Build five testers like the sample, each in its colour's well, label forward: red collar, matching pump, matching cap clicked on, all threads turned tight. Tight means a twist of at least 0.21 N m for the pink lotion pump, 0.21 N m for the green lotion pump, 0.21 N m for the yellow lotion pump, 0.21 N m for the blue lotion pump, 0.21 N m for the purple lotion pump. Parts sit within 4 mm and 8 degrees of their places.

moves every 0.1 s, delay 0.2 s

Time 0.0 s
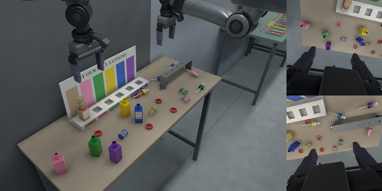C537 R533624529500600500564500577094e598579467 L456610425500600500564500577094e458515357

hold
R503501499
R508503496502499500500
R517507491504498500500
R526511485505497500500
R533511479506496500500
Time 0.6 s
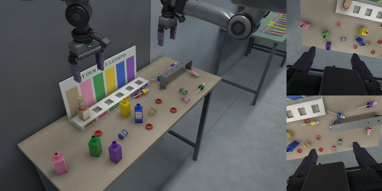C537 R536626527500600503563498578094e603581465 L456610425500600500564500577094e458515357

R535509473506495500500
R534506469506494501500
R532503466505493501500
R531499462504493502500
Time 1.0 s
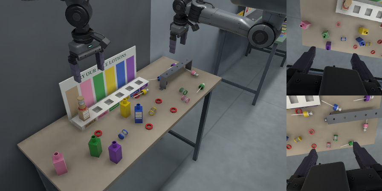C537 R551630515499599512557491582094e623584454 L456610425500600500564500577094e458515357

R529495459503493503500
R526492459502492503500
R522489461501492503500
R517490468500494502500
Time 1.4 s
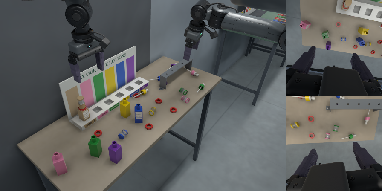C537 R564628498493598517548488587094e645581442 L457610425500600500564500577094e458515357

R511493478500497502500
R505496489500498501500
R502498496
hold
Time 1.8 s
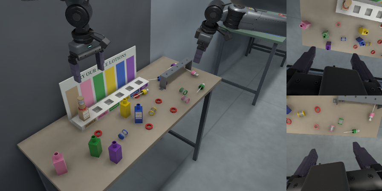C537 R569624488489598517543489590094e656576437 L457610425500600500564500577094e458515357

hold
hold
L500500499
L500501493500501500500
L501502484500503500500
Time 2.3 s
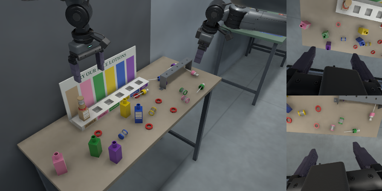C537 R569624487489598517542489590094e655576437 L456610425500600500564500577094e458515357

L502503474500505500500
L504503465499506500500
L507503457499508500500
L510502452500509500500
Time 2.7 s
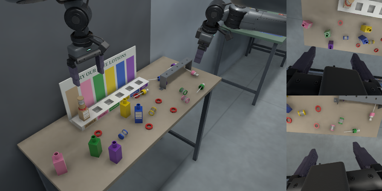C537 R569624487489598517542489590094e655576437 L457611416500600500568500573094e458515347

L513501449500509500500
L517499449500509500500
L520497452500509499500
L521495456500509499500
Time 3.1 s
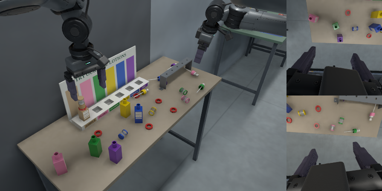C537 R569624487489598517542489590094e655576436 L462612395499600499577501563094e462513326

L522495461500508500500
L520495468500506500500
L516495476500505500500
L511496484500504500500
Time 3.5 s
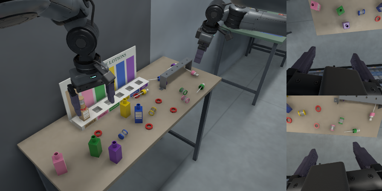C537 R569624487489598517542489590094e655576436 L471610376500600500585500553094e469509309

L507498491
hold
hold
hold
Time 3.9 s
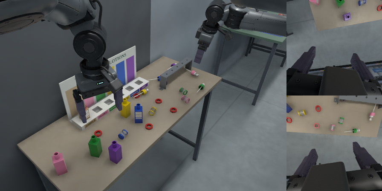C537 R569624487489598517542489590094e655576437 L476608370500600500587500549094e472508304

hold
B501499498
B503494490
R500500501 B507485475
L501500502 B512475460
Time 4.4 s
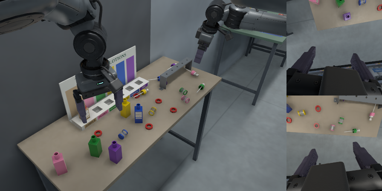C537 R570624488489598517543489590094e656576437 L475608371500600500587500549094e471508307

B516467447
B518461438
B519457432
B520456430
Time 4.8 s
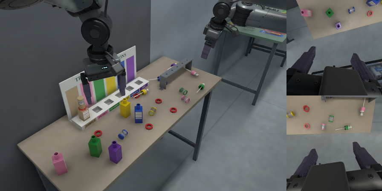C537 R586624502492598518554489583094e666576440 L477608399500600500593500537094e464508340

B519457431
B517461437
B515467446
B512474458
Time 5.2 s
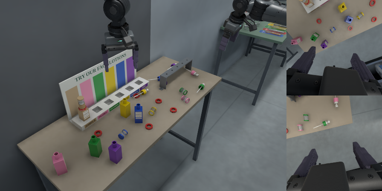C537 R615624520495598520571489570094e680576443 L488608443500600500599500516094e462508387

B509483472
B504493487
hold
hold
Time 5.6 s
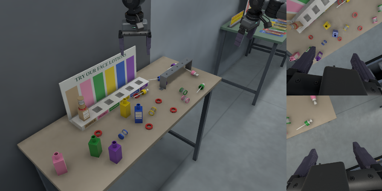C537 R633624527498598520578489561094e687576443 L497608465500600500600500505094e464508408

hold
hold
hold
hold
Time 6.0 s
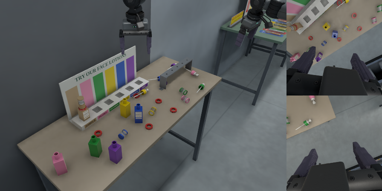C537 R633624527498598520578489561094e687576443 L497608464500600500600500505094e464508407

R500502500 L500502500
R500507500e500507500 L500507500e500507500
R500513500e500514500 L500513500e500514500
R500517500e499519500 L500517500e500518500
R500521500e500520500 L500521500e500520500
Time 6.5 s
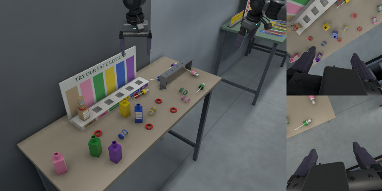C537 R633627527498598520578489561094e687579443 L497612464500600500600500505094e464511407

R500526500e501520500 L500526500e500523501
R500524500e501520500 L500524500e500522501
R500521500e501520500 L500521500e500520501
R500519500e500520500 L500519500e500520500
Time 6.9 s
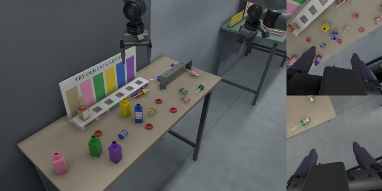C537 R633638527498598520578489561094e687588443 L497622464500600500600500505094e464521407

R500519499e500520500 L500519500e500520500
R500520500e500520500 L500520500e500520500
R500520500e500520500 L500520500e500520500
R500520500e500520500 L500520500e500520500
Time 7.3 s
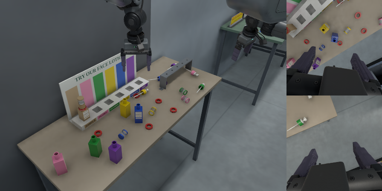C537 R633647527498598520578489561094e687597443 L497631464500600500600500505094e464530407

R500520500e500520500 L500520500e500520500
R500519500e500520500 L500519500e500520500
R500520500e500520500 L500520500e500520500
R500520500e500520500 L500520500e500520500
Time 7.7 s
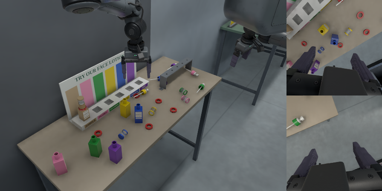C537 R633655527498598520578489561094e687606443 L497640464500600500600500505094e464538407

R500519500e499520500 L500519500e500520500
R500519500e500520500 L500520500e500520500
R500520500e500520500 L500520500e500520500
R500520500e500520500 L500519500e500520500
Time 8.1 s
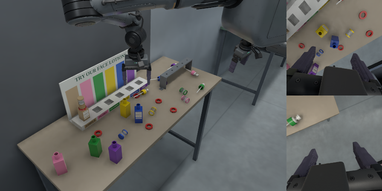C537 R633664527498598520578489561094e687615443 L497649464500600500600500505094e464547407

R500517500e499520499 L500517500e500519499
R500512500e498520499 L500513500e500517498
R500507500e499513499 L500507500e500510498
hold
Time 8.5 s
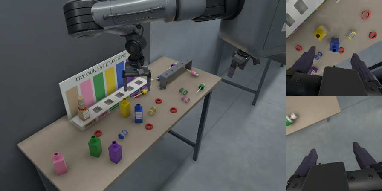C537 R633672527498598520578489561094e687624443 L497656464500600500600500505094e464556407

hold
hold
hold
hold
L500505497500500500464
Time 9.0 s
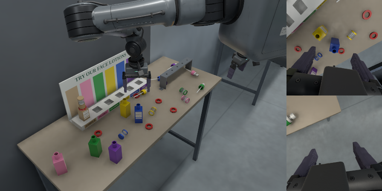C537 R633672527498598520578489561094e687625443 L497656464500600500600500505094e464556407

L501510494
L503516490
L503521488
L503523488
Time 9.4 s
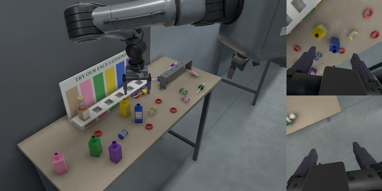C537 R633672527498598520578489561094e687625443 L497660462500600500600500505094e464557406

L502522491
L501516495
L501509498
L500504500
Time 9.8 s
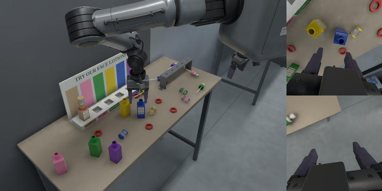C537 R633672527498598520578489561094e687625443 L498669458500600500600500505058e464560405

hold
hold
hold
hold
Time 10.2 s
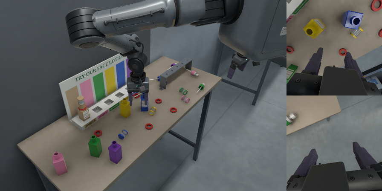C537 R633672527498598520578489561094e687625443 L498670458500600500600500505058e464560406

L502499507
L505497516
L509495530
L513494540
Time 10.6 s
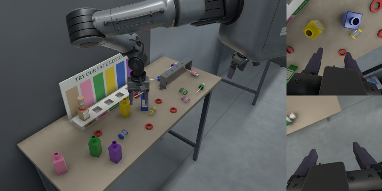C537 R633672527498598520578489561094e687625443 L499670461500600500600500505058e464561409

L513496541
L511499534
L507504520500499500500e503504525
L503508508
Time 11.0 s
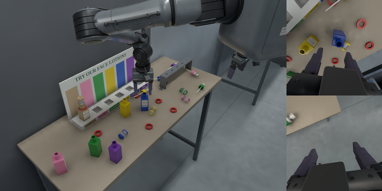C537 R633672527498598520578489561094e687625443 L505668478500600500600500505058e465566425

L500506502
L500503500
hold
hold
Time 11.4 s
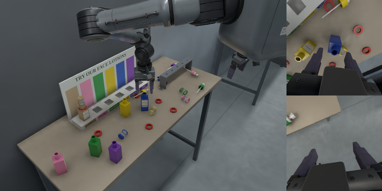C537 R633672527498598520578489561094e687625443 L505671480500600500600500506058e465566429

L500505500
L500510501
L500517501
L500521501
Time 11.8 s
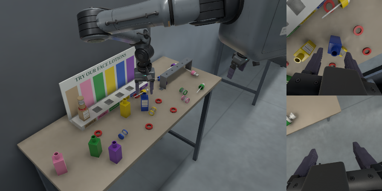C537 R633672527498598520578489561094e687625443 L505673480500600500600500506058e466567429

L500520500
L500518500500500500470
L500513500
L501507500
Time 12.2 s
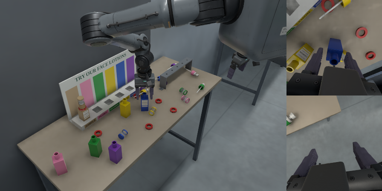C537 R633672527498598520578489561094e687625443 L505681480500600500600500506058e467572431

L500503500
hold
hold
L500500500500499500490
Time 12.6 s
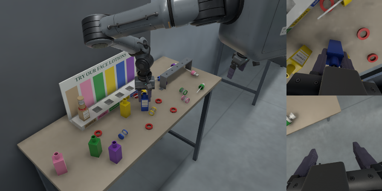C537 R633672527498598520578489561094e687625443 L505683480500600500600500506037e467573432

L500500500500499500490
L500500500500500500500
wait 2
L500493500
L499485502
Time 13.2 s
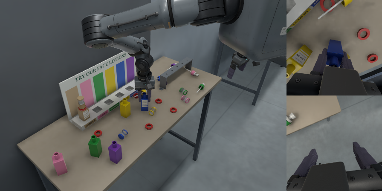C537 R633672527498598520578489561094e687625443 L505683480500600500600500506036e467573432

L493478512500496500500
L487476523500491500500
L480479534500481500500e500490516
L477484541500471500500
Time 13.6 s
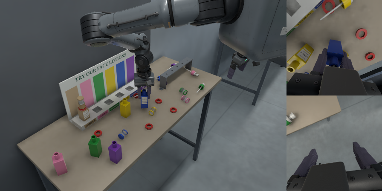C537 R633672527498598520578489561094e687625443 L503676484500600500599500510036e466569432

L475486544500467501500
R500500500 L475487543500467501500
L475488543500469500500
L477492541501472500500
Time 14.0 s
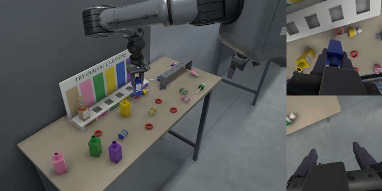C537 R633672527498598520578489561094e687625443 L493669502500600500586500551036e468568442

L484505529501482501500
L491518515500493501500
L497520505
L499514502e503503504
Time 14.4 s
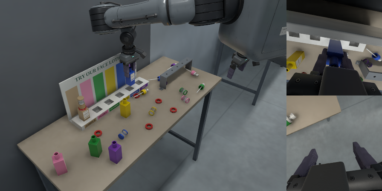C537 R633672527498598520578489561094e687625443 L485669517499600500564500577036e472571452

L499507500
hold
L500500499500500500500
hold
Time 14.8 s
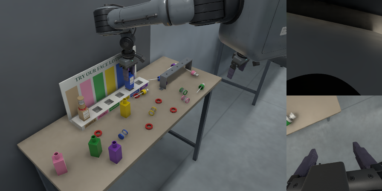C537 R633672527498598520578489561094e687625443 L484674518499600500563500577036e473572453

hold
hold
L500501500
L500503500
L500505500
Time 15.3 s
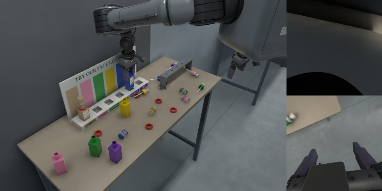C537 R633672527498598520578489561094e687625443 L484674517499600500563500577036e473572453

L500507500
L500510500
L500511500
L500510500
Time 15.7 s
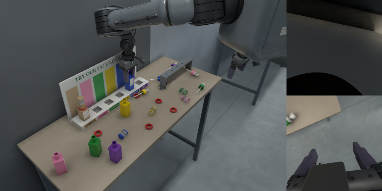C537 R633672527498598520578489561094e687625443 L484678517499600500563500577036e474573454

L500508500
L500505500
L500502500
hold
